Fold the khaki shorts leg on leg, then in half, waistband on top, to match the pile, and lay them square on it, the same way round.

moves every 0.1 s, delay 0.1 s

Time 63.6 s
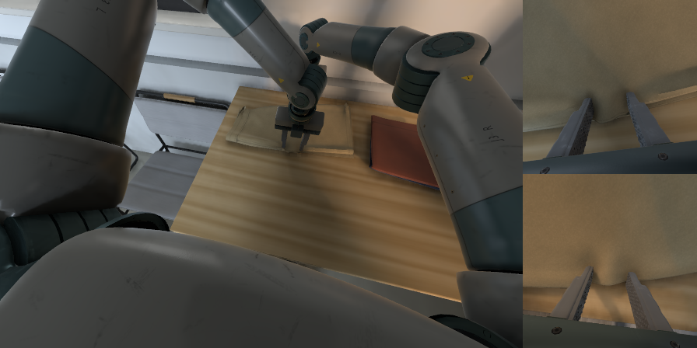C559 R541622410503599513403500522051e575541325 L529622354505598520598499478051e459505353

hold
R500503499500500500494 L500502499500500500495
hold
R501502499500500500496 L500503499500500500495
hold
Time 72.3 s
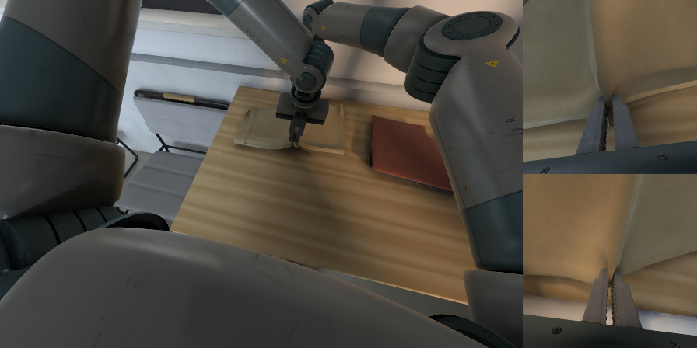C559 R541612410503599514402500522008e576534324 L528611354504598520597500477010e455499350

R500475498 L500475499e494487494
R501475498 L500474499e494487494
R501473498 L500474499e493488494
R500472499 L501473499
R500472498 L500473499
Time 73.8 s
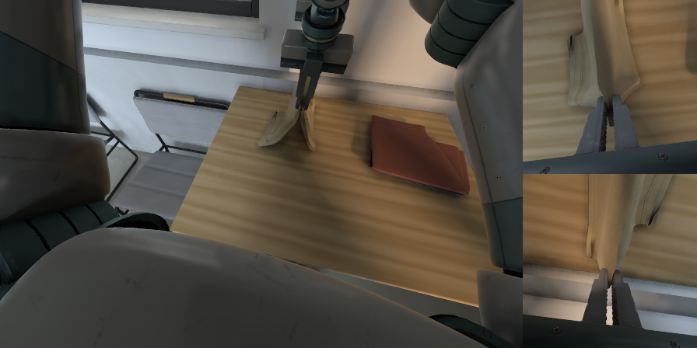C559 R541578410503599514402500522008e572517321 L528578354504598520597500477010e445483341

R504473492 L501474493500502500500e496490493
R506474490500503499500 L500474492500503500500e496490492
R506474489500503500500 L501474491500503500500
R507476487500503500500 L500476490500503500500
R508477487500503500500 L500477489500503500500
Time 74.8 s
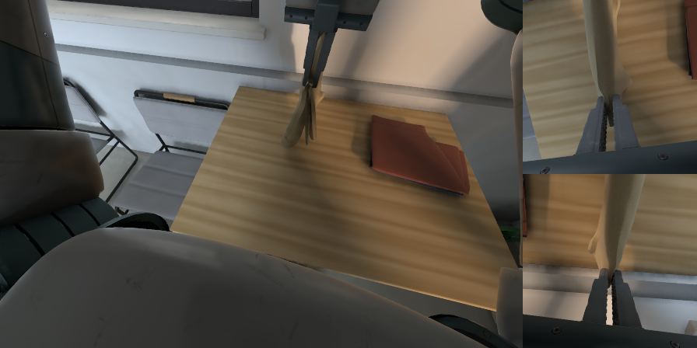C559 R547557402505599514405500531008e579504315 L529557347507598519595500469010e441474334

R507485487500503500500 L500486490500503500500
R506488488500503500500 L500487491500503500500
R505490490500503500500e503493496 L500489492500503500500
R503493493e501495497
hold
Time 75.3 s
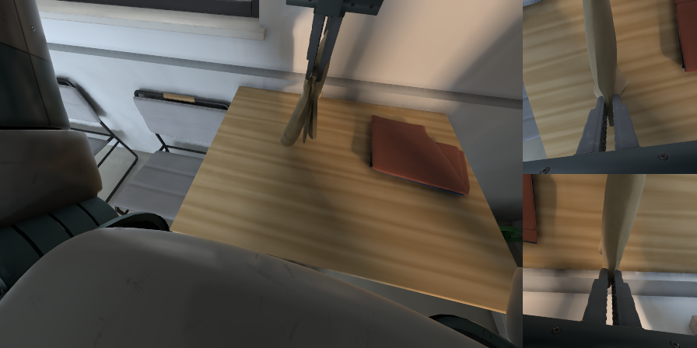C559 R549553398505599513406500534008e582501313 L529552344507598519594500465010e440473333

L500498498
hold
hold
hold
hold
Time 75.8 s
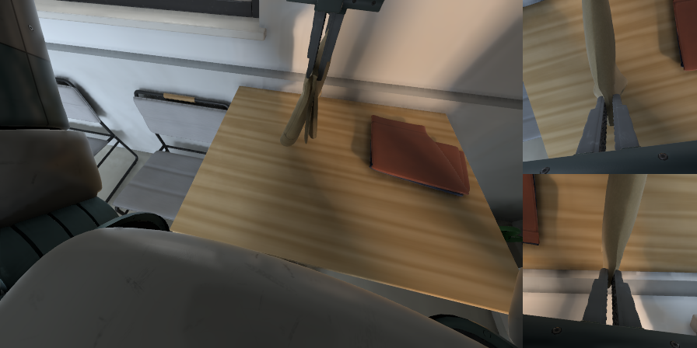C559 R549552397505599513406500535008e583499312 L529552344507598518593500464010e440473332

hold
hold
hold
hold
hold
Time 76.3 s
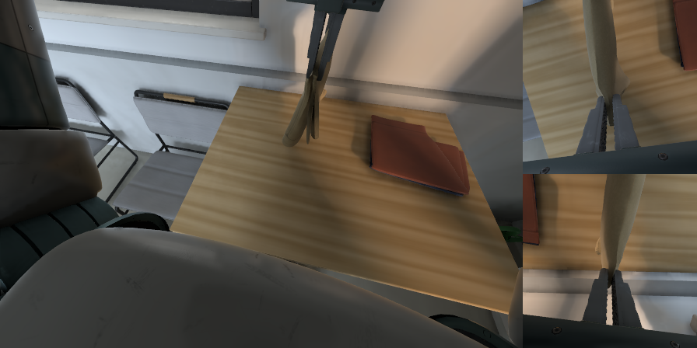C559 R549552397505599513406500535008e583499312 L529551344507598519593500464010e440473333

hold
hold
hold
hold
hold
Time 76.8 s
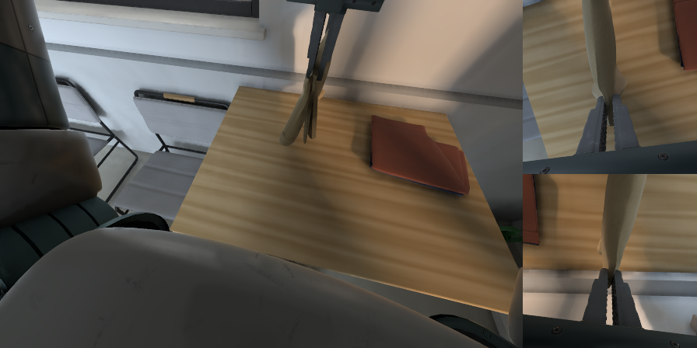C559 R549552397505599513406500535008e583499312 L529552344507598519593500464010e440473332

hold
hold
hold
hold
hold
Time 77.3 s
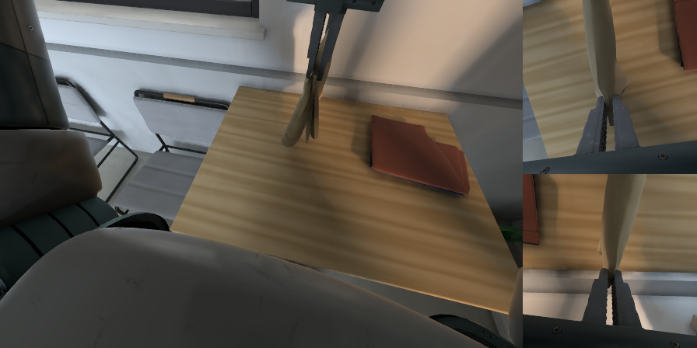C559 R549552397505599513406500535008e583499312 L529552344507598519593500464010e440473332

hold
hold
hold
hold
hold
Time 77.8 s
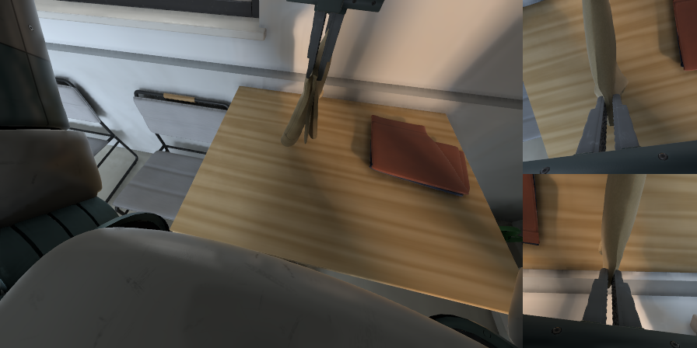C559 R549552397505599513406500535008e583499312 L529552344507598518593500464010e440473333

hold
hold
hold
hold
hold
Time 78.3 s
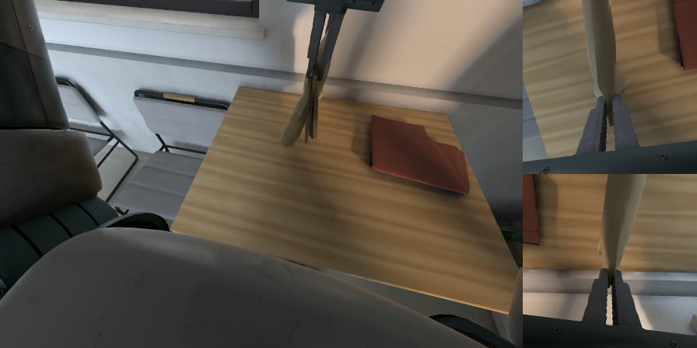C559 R549552397505599513406500535008e583499312 L529552344507598519593500464010e440473333

hold
hold
hold
hold
hold
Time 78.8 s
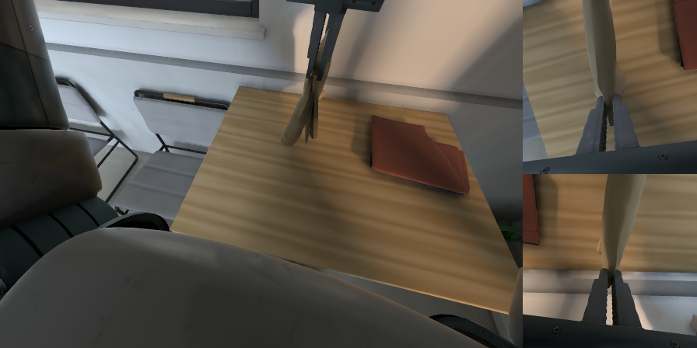C559 R549552397505599513406500535008e583499312 L529552344507598518593500464010e440473333

B499499500
B497492500
B492482500
B488471500
B483461500
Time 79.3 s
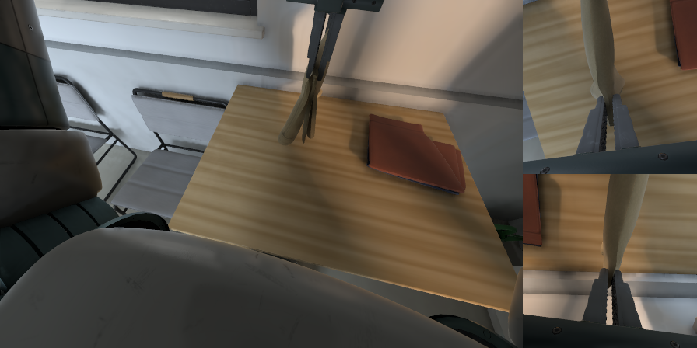C560 R549552396506599513406501535008e583499312 L529552343508598518593499464010e440473332

B479452500
B476446500
B474441500
B473438500
B472436500
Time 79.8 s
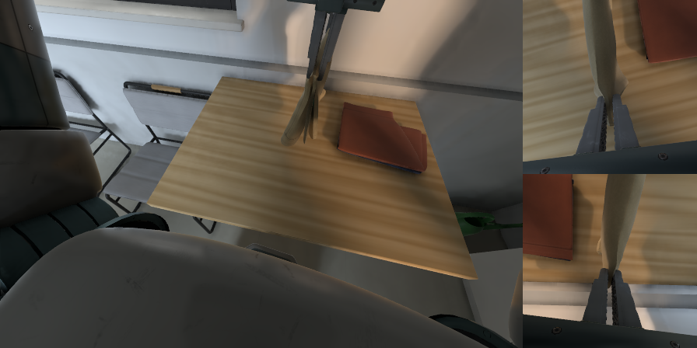C559 R549552397505599513406500535008e580499314 L529551343507598519593500464010e438473335

B473437499
B474440499
L500499499 B476445500
B478451500
B481458500
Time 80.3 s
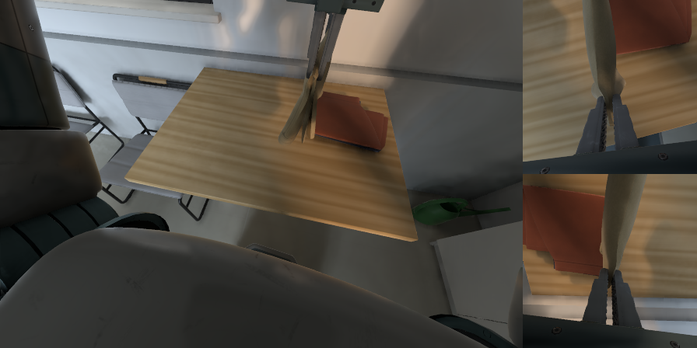C559 R549552397505599513406500535008e580500314 L529551344507598519593500464010e437473335

B486467500
B491478500
B495489500
R497500501
hold
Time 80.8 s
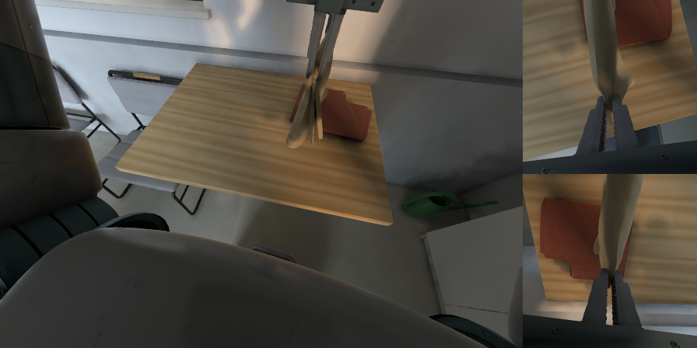C559 R549552397505599513406500535008e582500313 L529552344507598519593500464010e439473333

hold
hold
hold
hold
hold
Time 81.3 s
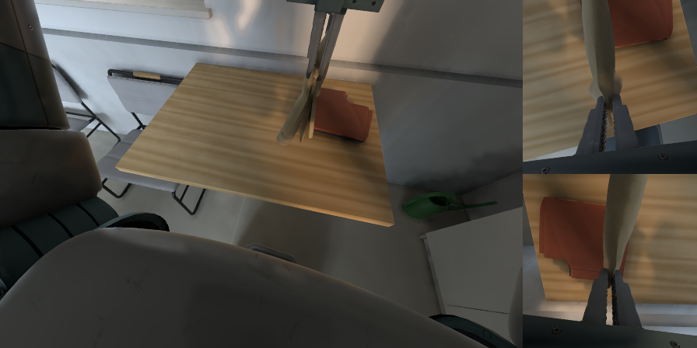C559 R549552397505599513406500535008e582499312 L529552343507598519593500464010e440473333

hold
hold
hold
hold
hold
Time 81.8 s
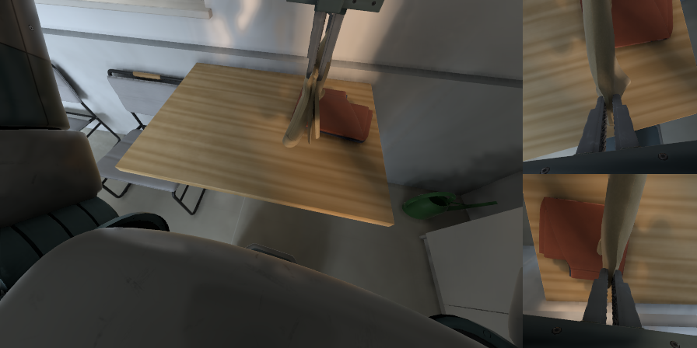C559 R549552397505599513406500535008e583499312 L529552344507598518593500464010e440473333

hold
hold
hold
hold
hold
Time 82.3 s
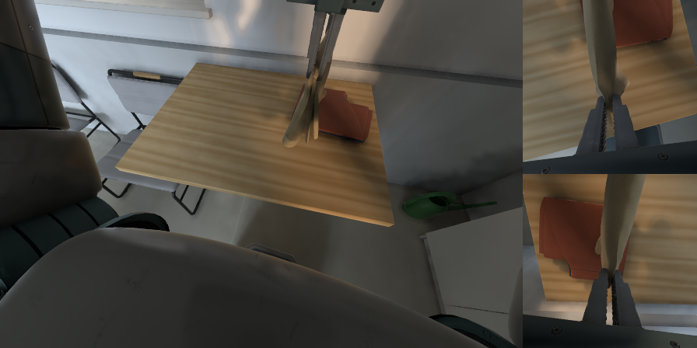C559 R549552397505599513406500535008e583499312 L529552344507598518593500464010e440473333

hold
hold
hold
hold
hold
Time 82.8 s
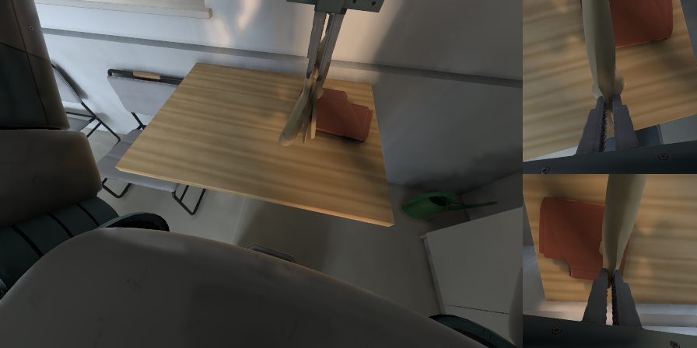C559 R549552397505599513406500535008e583499312 L529552344507598519593500464010e440473333

hold
hold
hold
hold
hold
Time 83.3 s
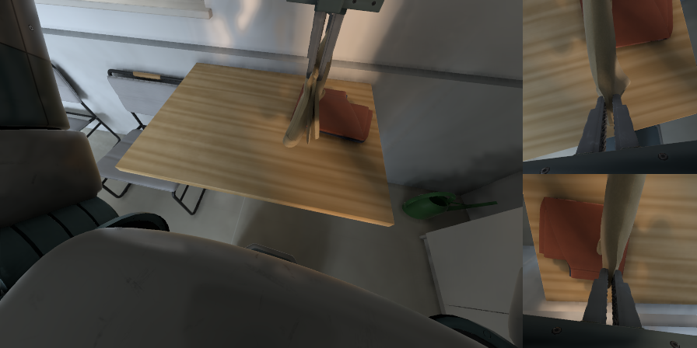C559 R549552397505599513406500535008e583499312 L529552344507598519593500464010e440473333

hold
hold
hold
hold
hold
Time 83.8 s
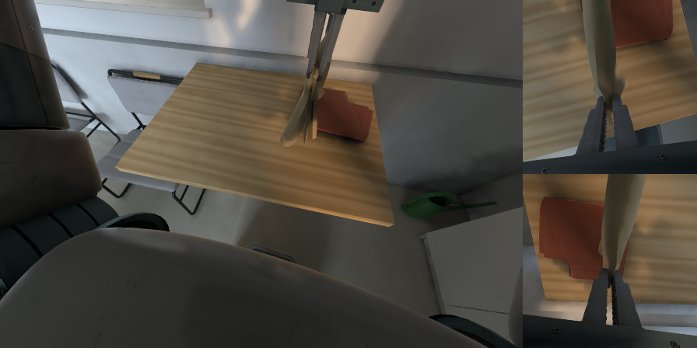C559 R549552397505599513406500535008e583499312 L529552344507598519593500464010e440473333

hold
hold
hold
hold
hold
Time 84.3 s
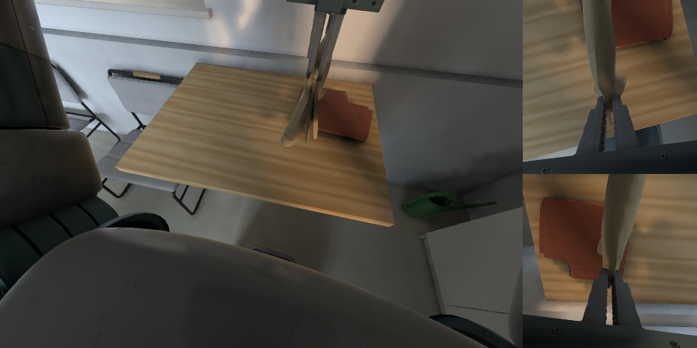C559 R549552397505599513406500535008e583499312 L529552344507598519593500464010e440473333

hold
hold
hold
hold
hold
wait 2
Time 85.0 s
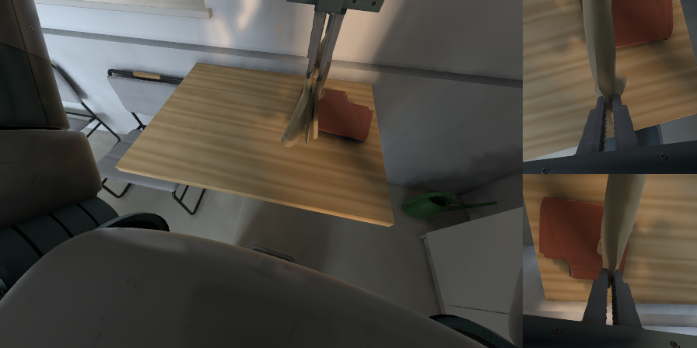C559 R549552397505599513406500535008e583499312 L529552344507598519593500464010e440473333

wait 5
R502498499500501500500 L500499499501501500500
R504498499500503500500 L499499499501502500500
R506499499501504500500 L499499500502503500500
R507499499501505500500 L499499502502504499500
R508499500501505500500 L499499504502505499500
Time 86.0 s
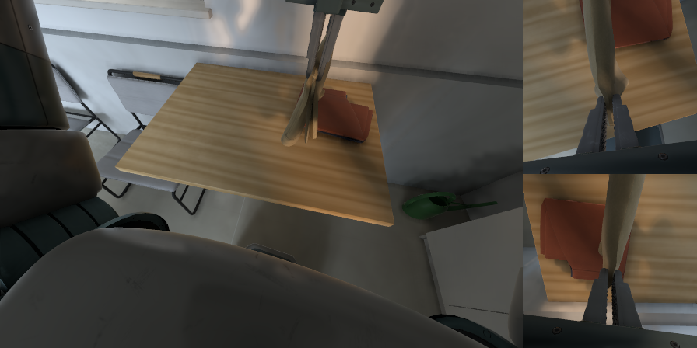C559 R550552397505599513407500538008e583499312 L529552344508598519593500462010e439473333

R509498501501506500500 L499499505501506499500
R511499501502506500500 L499499506501507500500
R512499501502507499500 L499498507502507500500
R513498502503507499500 L500498509503507500500
R513498502503508499500 L500498510503507499500
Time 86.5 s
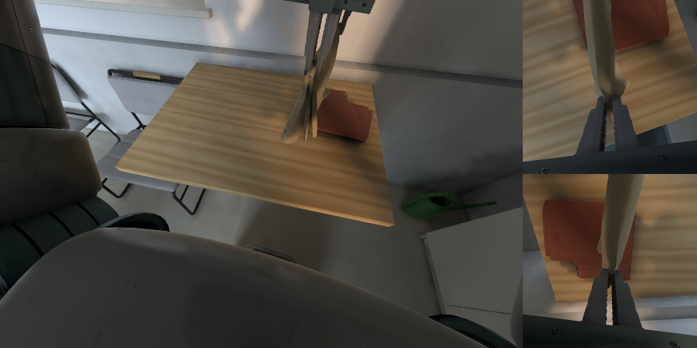C559 R555552398507599515411500546008e585499311 L528552347510597521589501454010e437475334

R514498503503508500500 L500499511503508499500
R515499503503509500500 L499499512503509499500
R516499504504509499500 L500499514504509500500
R517499505504509499500 L500499515504509500500
R517498505505510499500 L501498517505510500500
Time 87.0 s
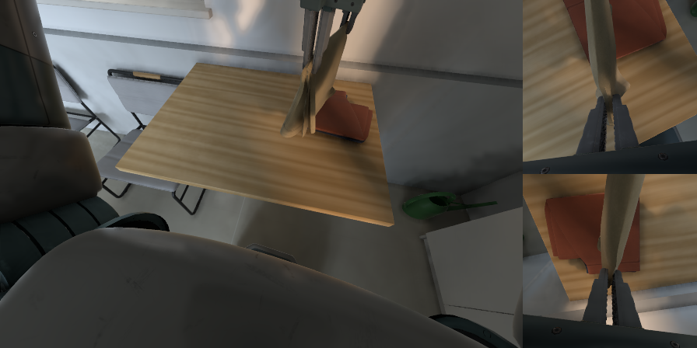C559 R561552400510598518418498557008e588499310 L528552352514596524582502443010e434478337

R518498505505510500500 L501498518505510499500
R518498506505511500500 L502498520505511499500
R518499506505511500500 L502499520505511500500
R519499507505511500500 L502499522505511500500
R519499507506511500500 L503499523506511500500
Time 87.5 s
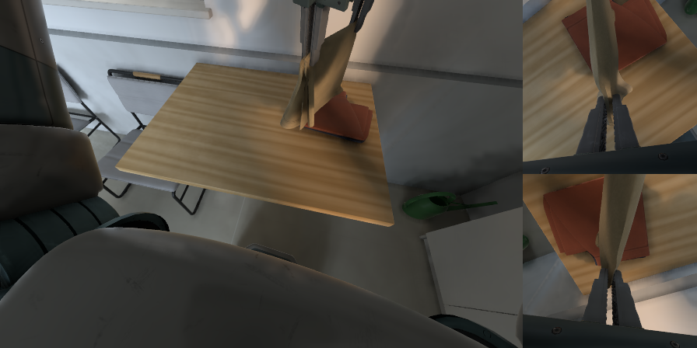C559 R567552403513597522426494567007e591499309 L529552360518595527573506432010e432481339

R520498507506511500500 L503498524506511500500e497509506
R519498507507512500500 L504498525507511500500
R520498507507512500500 L504498526507511500500
R520499508507512500500 L504499527507512500500
R520499508507512501500 L505499528507512501500
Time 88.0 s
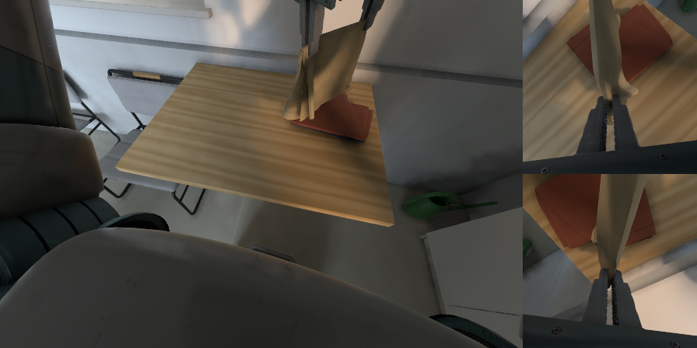C559 R576552406517594528439488578007e594499308 L530552371522592532561512422009e431485341

R519499509507512501500 L506499530508512501500
R519499509508512501500 L507499530508512501500
R519499509508512501500 L507499531508512501500
R519499509508512501500 L507498531508512501500
R519499509508512501500 L507499532509511501500e505510507
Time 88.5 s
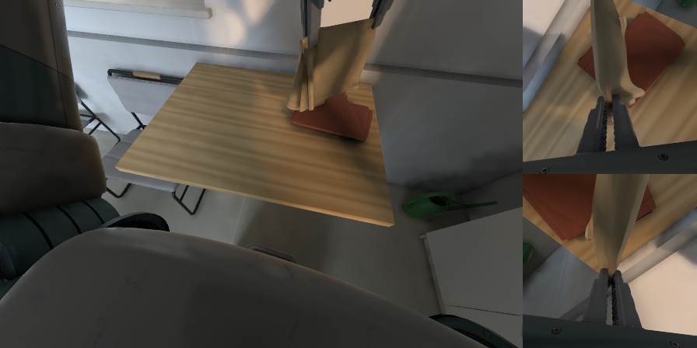C559 R585552411522591535455477586007e598499307 L533552386527589537545522413009e431491346

R518500509509512502500 L508499532509511501500
R518499509509512502500 L509499533509511502500
R517500509509511502500 L510499533509511502500
R517500510508511502500 L510499533509511503500
R516500510509511503500 L510500533509511502500
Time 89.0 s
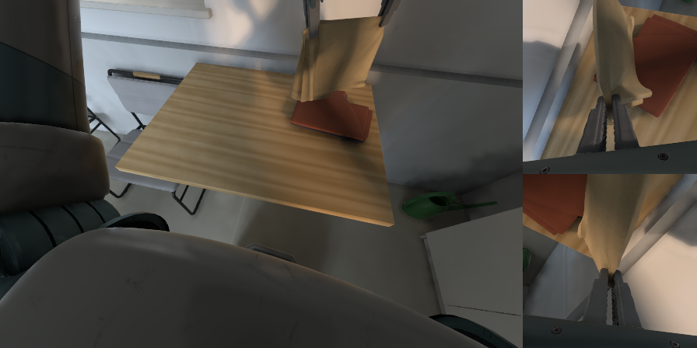C559 R592552416526587542471466589007e601500306 L537552400531585542529534411009e434495348

R516500510509511503500e502504501 L510500533509511503500
R515500509509510503500 L510499533509511502500
R515500509509510503500 L511499533509510503500
R514500509509510503500 L511499533509510503500
R514500509509510503500 L512500532509509503500
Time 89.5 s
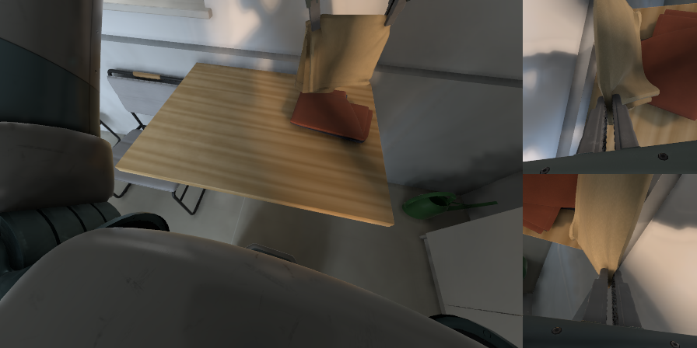C559 R598553420528583547485455588007e602501305 L541553413535581547514544412009e438500351

R513501509508509503500 L512500531509509503500
R512501509508509503500 L512500530509509503500
R511501509508508503500 L512500530509508503500e520512505
R511500509508508504500 L512500529509508503500e521512505
R510500509508508504500 L512501528509507503500e522512504
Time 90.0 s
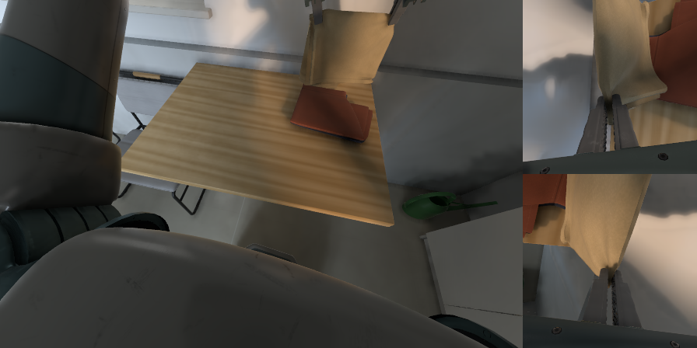C559 R604554424531579553500444583007e604503305 L546554427537577551500555417009e445505353

R510500508508508504500 L511500526508507503500
R508501508508507503500 L511501525508507503500
R508501507508506503500 L510501524507506503500
R507501507507506503500 L510500523507506503500
R507501506506505503500 L510500521507505503500
